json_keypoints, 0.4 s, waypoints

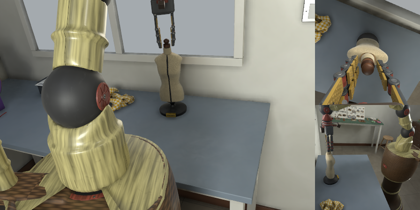R 756 -71 338, 0 0 -100, 15 -99 0, 41. Base. Camera -430 -268 692, 86 20 -48, 16 -98 -11
{"arm": {"points": [756.7, -70.9, 458.1, 751.7, -40.8, 338.1, 760.8, -100.8, 338.1]}, "base": [0.0, 0.0, 0.000]}

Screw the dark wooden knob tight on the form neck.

{"arm": {"points": [756.1, -70.1, 458.5, 730.4, -53.3, 338.6, 780.8, -87.2, 338.4]}, "base": [-0.1, 0.0, 0.000]}
